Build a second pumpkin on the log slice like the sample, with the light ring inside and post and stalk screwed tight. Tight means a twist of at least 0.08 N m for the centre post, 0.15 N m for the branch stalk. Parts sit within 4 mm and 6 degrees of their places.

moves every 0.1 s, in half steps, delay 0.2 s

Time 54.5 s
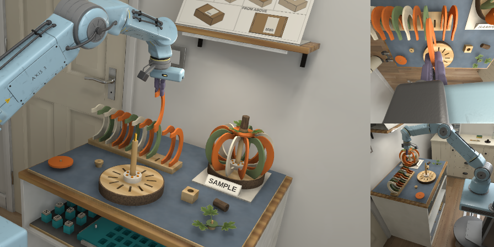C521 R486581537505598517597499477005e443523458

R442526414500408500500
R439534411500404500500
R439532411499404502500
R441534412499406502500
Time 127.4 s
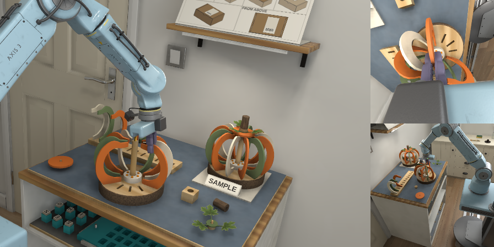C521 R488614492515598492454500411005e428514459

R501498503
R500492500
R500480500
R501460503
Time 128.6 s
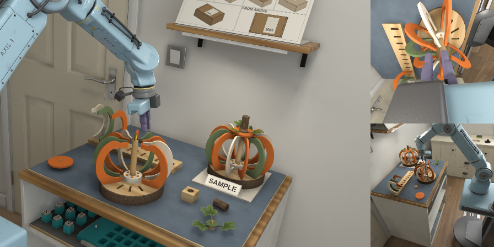C521 R481600505517598496477500403016e422510457

R434500602500444500500
R434504602502444501500
R433508604502442501500
R433510604500444500500
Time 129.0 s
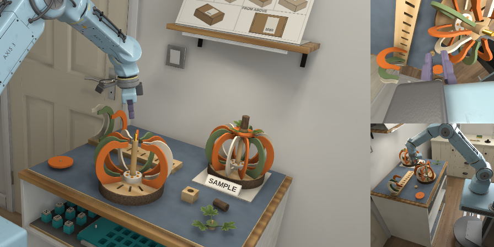C521 R466600528517599503520499402016e418514464

R431512603500444500500
R431516603500444500500
R432518601502444501500
R442520590502450501500
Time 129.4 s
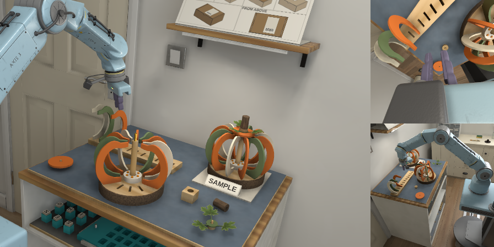C521 R451602550514599509559499419016e417524473

R452516573502460501500
R466514551500472500500
R480512530500482500500
R492510514
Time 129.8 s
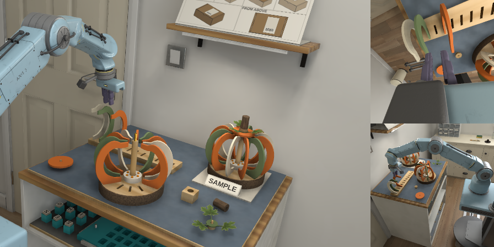C521 R437605569509599514585500447016e415539484

R498506505
hold
R500502500
hold
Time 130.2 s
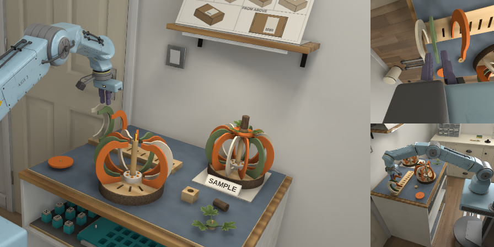C521 R435607574508599515589500454016e414544487

hold
R502508501
R503518499
R503530499
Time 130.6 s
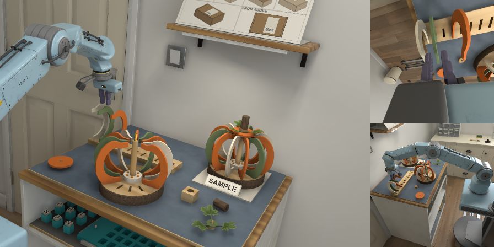C521 R435608574508599515588500453016e414544487

R503536499
R503532499500498500500
R503522499
R501510498
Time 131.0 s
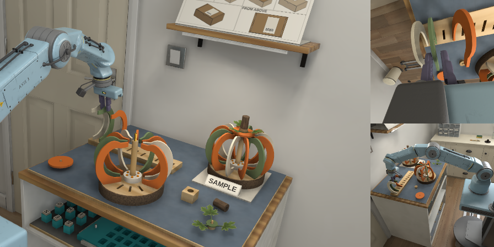C521 R435615574508599514589500454016e415546488

hold
hold
R500498500500500500484
hold
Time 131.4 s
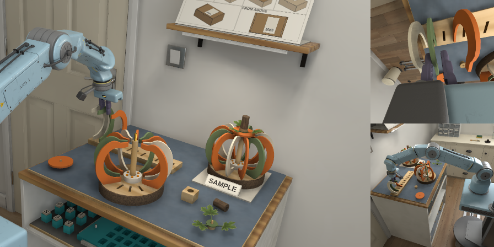C521 R435617573508599515589500454016e415547488

hold
hold
hold
hold
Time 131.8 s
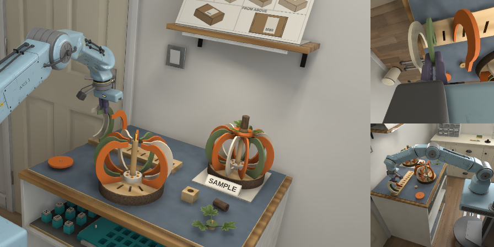C521 R435616573508599515589500454005e415547488

hold
hold
R500486500
R499470497
R493452486500502500500
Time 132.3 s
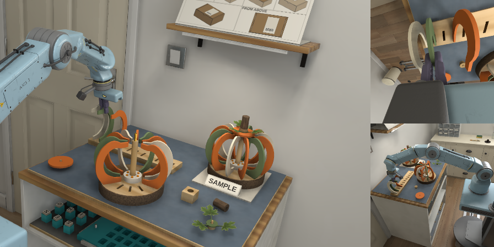C521 R435616573508599515589500454005e415547488

R485438469500504500500
R473422448500508500500
R467414432500512500500
R476414421500520500500
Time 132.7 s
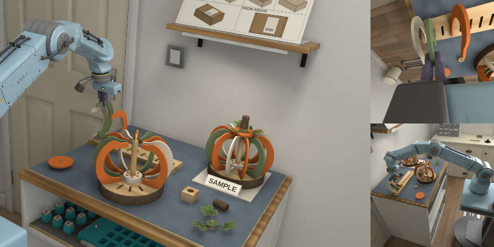C521 R434607570508599515588500453005e414539485

R494418412498530499500
R523430405497546501500
R550444404497558501500e500438432
R569456406500564500500
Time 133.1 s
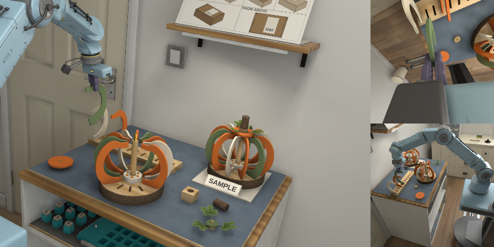C521 R430589554510598514580500440005e408517470

R580460407500568500500
R580462407497570501500
R581464409497570501500
R581464409500570500500
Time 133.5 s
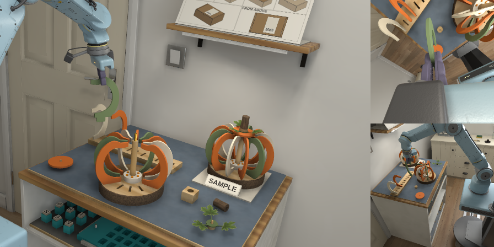C521 R443578533515599508545501410005e408505456

R579462408500570500500
R577462408498570499500
R578464410498568499500
R575468411500568500500
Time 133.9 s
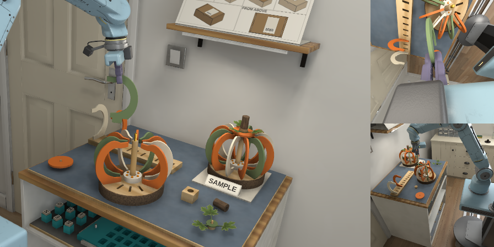C521 R460570513516599499493500400005e410500447

R575476413500568500500
R562506427500560500500
R546542446498550499500
R527582469498538499500
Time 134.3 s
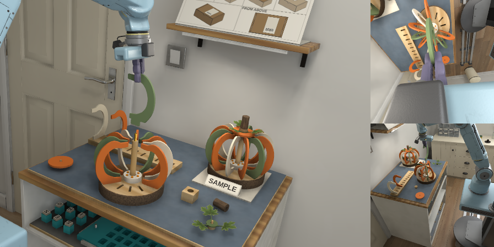C521 R477563494513599491444500417005e413498442

R510608487500526500500
R502618496500518500500
R498616499500516500500
R497600501500512500500
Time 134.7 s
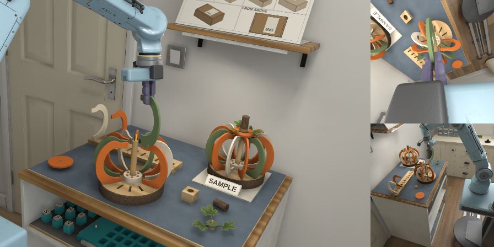C521 R483579486510599487422500438005e418501446

R498584499500510500500
R500560500
R500540500
R498524499
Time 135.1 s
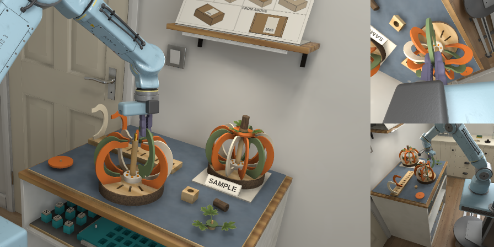C521 R483601486509599485416499446005e422508455

R500512500
hold
R500500500
hold
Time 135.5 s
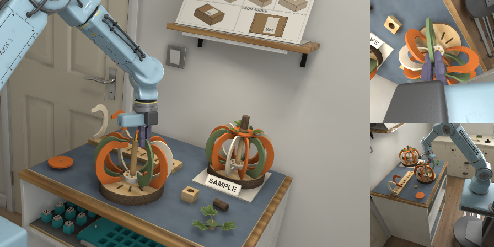C521 R483607486509599486416500446005e423510457

hold
R500506500500502500500
R502514501
R502518501
R500520500
R500520500
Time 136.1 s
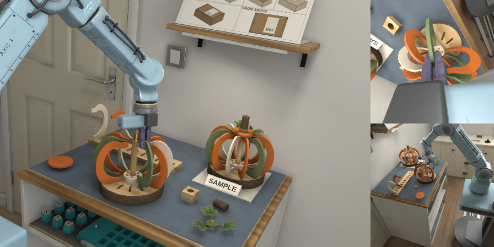C521 R483609486508599486415500447005e424512458

R500518500
R501512498
hold
hold
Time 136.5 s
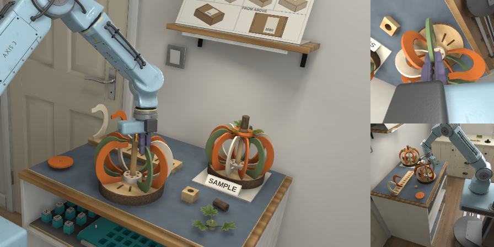C521 R484613486509599485415500447005e425513460

hold
R500500500500500500510
hold
R502500501
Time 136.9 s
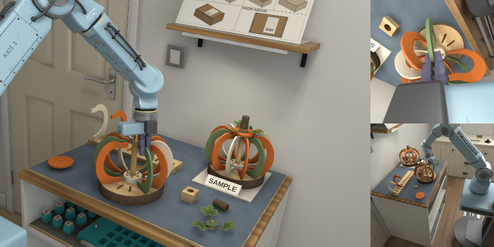C521 R484613486508599486415500447005e425513460

hold
R502498501
R502494501
R502478501
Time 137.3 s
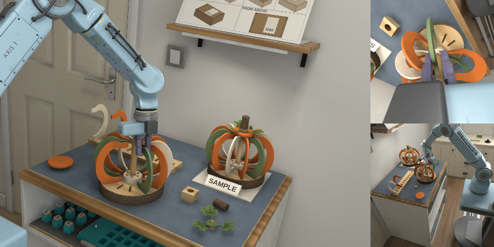C521 R484613486508599486415500447016e425513460

R501462503
R499448508500496500500
R495446515500488500500
R485460537500472500500
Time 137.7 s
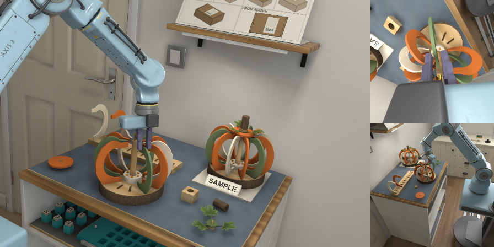C521 R484607486508599486415500447016e424512458

R473476565500452500500
R461486590500434500500
R457486604500424500500
R455488609500418500500
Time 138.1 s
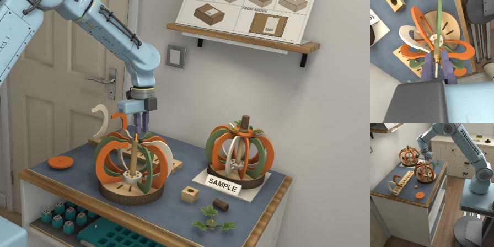C521 R480600497512599489433499426016e420509456

R452492615500414500500
R450498616501414498500
R451506614503416499500
R451512612502418501500
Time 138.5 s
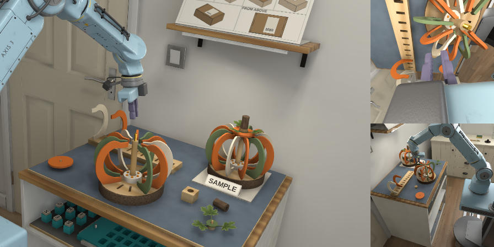C521 R469597521516599498490499401016e419512461

R451518612500416500500
R452524610500418500500
R453526604502422501500
R460526589502432501500
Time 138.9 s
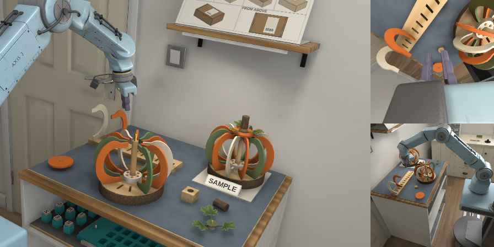C521 R458600545514599508551499414016e420521470

R467524573502444501500
R476520553500462500500
R488516532501478498500
R493510515503490499500
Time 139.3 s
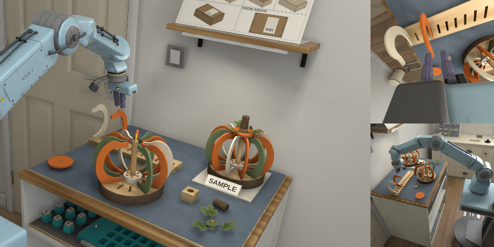C521 R450605564509599514585500447016e423535480

R500508504502496501500
hold
hold
hold
